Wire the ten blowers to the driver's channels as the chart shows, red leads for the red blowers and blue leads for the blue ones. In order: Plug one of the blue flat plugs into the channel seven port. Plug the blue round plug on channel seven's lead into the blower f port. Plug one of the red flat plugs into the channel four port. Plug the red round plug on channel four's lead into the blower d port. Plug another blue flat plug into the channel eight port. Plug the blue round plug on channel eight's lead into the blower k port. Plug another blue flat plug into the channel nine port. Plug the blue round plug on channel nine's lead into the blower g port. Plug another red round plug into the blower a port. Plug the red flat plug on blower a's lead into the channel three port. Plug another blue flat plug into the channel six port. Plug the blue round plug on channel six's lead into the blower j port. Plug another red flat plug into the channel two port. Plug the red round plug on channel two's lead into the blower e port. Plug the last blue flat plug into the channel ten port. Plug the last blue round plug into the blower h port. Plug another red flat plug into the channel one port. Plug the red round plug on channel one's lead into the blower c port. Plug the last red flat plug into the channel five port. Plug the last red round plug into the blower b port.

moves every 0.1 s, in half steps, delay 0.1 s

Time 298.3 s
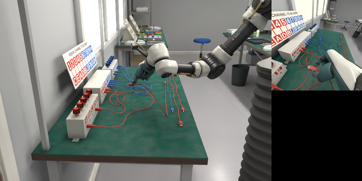C521 R497591520449586506509498600004t516532624i516559626m507545562r490543556l478542551e589573525

B498453500
B498456501
B498460501
B498465500
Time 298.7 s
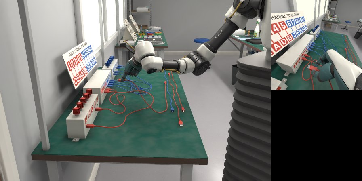C521 R485591536449586506509498600004t516532624i516559626m507545562r490543556l478542551e577573540

B499471499
B499477500
B499484500
B500490500
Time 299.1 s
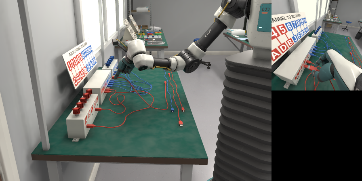C521 R477591546449586506509499600004t516532624i516559626m507545562r490543556l478542551e569573551

Rt502509497i501489496
hold
hold
hold
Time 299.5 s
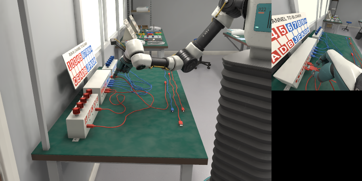C521 R475590548449586506509498600005t517532624i516558626m507545562r490543556l478542551e567573553

hold
R500518503501496498500
R499542502501494498500
R494564501504492498500
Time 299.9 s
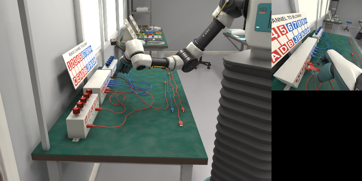C521 R475592548449586506508498600005t518532624i516558625m507545562r490543556l478542551e567574553

R489574501504490498500
R482572503t500512497
R476558504500496500500t500514496i502487495
R479540500t501516495i503485494
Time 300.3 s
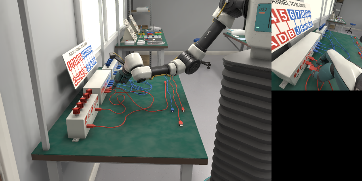C521 R472608549450587505502496600005t517532624i516558625m507545562r490543556l478542551e570576551

R484524500t501518494i503483493
R493508499t501516495i503485494
Rt500510497i501491497
hold
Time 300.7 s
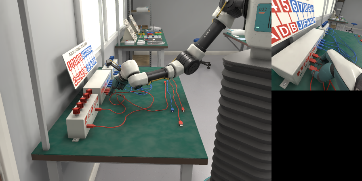C521 R468614549450587504501496600004t517532624i516557625m507545562r490543556l478542551e568575547

hold
hold
hold
hold
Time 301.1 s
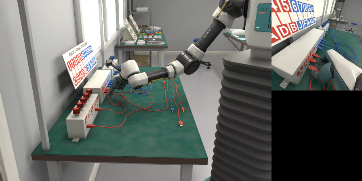C521 R468614549450587504501496600005t517532624i516558625m507545562r490543556l478542551e568575547

R501496498504502501500
R497494497
R495494496503502500500
R494494498
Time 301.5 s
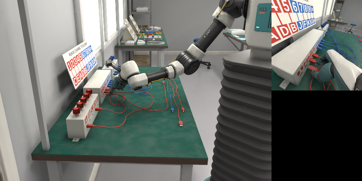C521 R468614549450586506502494600005t517532624i516558625m507545562r490543556l478542551e568575546

R494496501
R492496501
R492494501499504502500
R493496499496506502500
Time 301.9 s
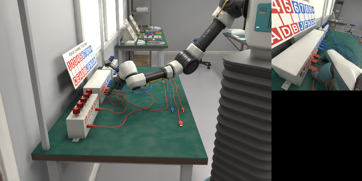C521 R466614549450586507503494600005t517532624i516558625m507545562r490543556l478542551e566573544

R496496499496506502500t501511497i502489496
Rt501513496i502486495
Rt502515495i503484494
Rt503517494i503482493
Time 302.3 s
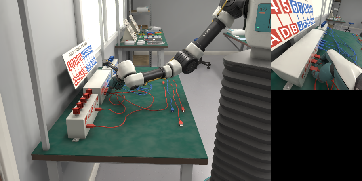C521 R465614549450586507506496600004t515532624i516558625m507545562r490543556l478542551e565572543

R498496499t504523492i505477490m500500501
R495496496497504500500t505529488i506470485
R493498496494510501500t505530487
R488498495496512502500i507469484
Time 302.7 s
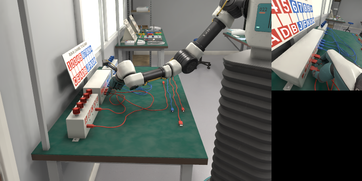C521 R465614549450586507508496600003t515533624i516558625m507545563r490543556l478542551e564572542

R485496496496512502500
R484496494499512502500
R484496494499510502500
R484496494499504502500
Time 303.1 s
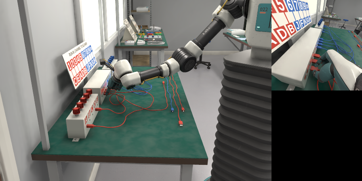C521 R464614548451587510517499599002t513534623i516558625m507545563r490543556l478542551e560569538

R487498497499496502500
hold
R491496498500496503500t509528488
hold
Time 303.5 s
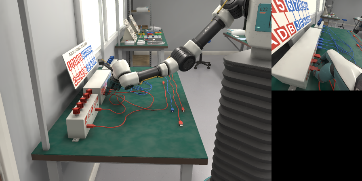C521 R463614548451587510518499598002t513535623i516559626m507545563r490543556l478542551e559568537

hold
R500496497t509526489i506471486
R506496499500500500500t507517494i504480492
Rt502506498i501493498
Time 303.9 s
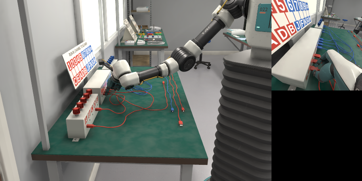C521 R463614548451587510517499599002t514534623i516559626m507545563r490543556l478542551e560569538

Rt498499500i499501500
R501494498502500501500t498497500i498503500
R503496500t499496500i499504500
hold
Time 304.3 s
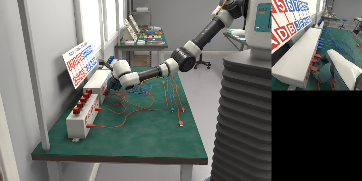C521 R463614548451587510517498599006t513532624i516561626m507545563r490543556l478542551e560569538

Rt500499500i499503500
Rt501500500m500500502r500499502l500499501
hold
Ri500502499l500499501
Rm500500502r500500502l501500501
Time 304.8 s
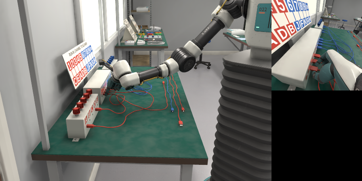C521 R463614548451587510517498599009t514530624i515563626m507545565r490542558l478541552e560569538

Rl501500502
Ri499503500
R504494501i499503501m500499501
R507484501
R510472501r500499500
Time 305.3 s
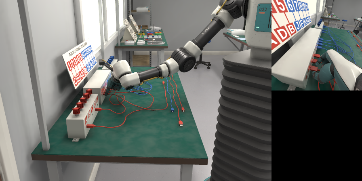C521 R463614548451587510517498599009t514530624i515564624m507545566r490542559l478541554e561569538

R517456501500498500500
R529448503501494496500t501499501i500499500m500499507r500498507l500498506
R543458507502484488500t502503500i501495499m500499506r500499505l501499505
R555474512504474483500t501499501i500499500m499500506r500499505l500499505
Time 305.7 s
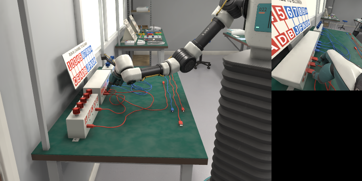C521 R467607549452587510515498599010t514530624i515566625m507544568r490541561l478540555e563571543

R557492516507470480500t501504499i501495499m499501502r500500501l500500501
R554502516508468481500t500499500i500501500r500500501l500500501
R550506515508468481500t500499500
R547506516509470479500
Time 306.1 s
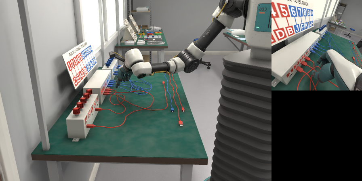C521 R478605552463593505494493600006t515532624i516562625m506544574r490540565l478539559e571575557

R544506513509470479500
R544504513511470481500
R545502512511470481500
R547500513511470481500
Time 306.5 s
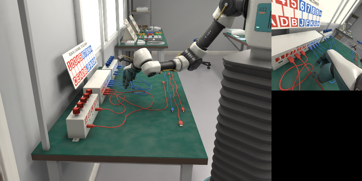C521 R488607555476597504470488595009t515530624i516564625m506544574r490540566l479539560e577575569

R548500511511470481500
R548500511513470482500
R549500510514470480500
R552498510515470482500
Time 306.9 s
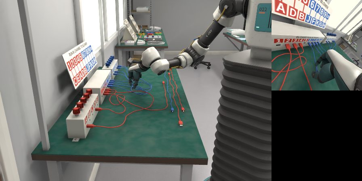C521 R499607558488599509448486584009t515530624i516564625m506544574r490540566l479539560e583573580

R550500508514470483500
R550500508514470483500
R552500507515470482500
R552498507515470482500
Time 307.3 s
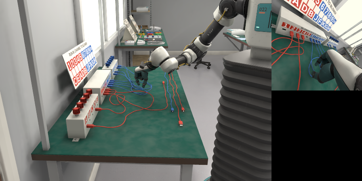C521 R510608561498598518428486568009t515530624i516564625m506544574r490540566l479539560e589569590

R553500508514470483500
R555500506516470484500
R555500506516470484500
R554500504517470483500
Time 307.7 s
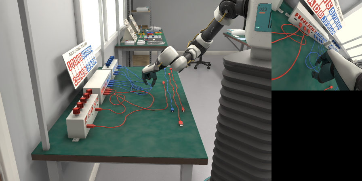C521 R522608563505595530413489549009t515530624i516564625m506544574r490540566l479539560e594564598

R553498505517468486500
R554498504517468486500
R551496504516470487500
R547496503515474489500
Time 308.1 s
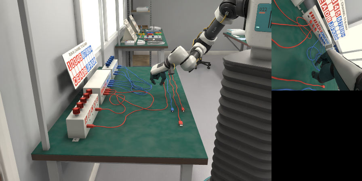C521 R533608565506590543404494526009t515530624i516564625m506544574r490540566l479539560e603561603

R540496502513478490500
R531496500511484493500
R518498500
R505498497503498500500
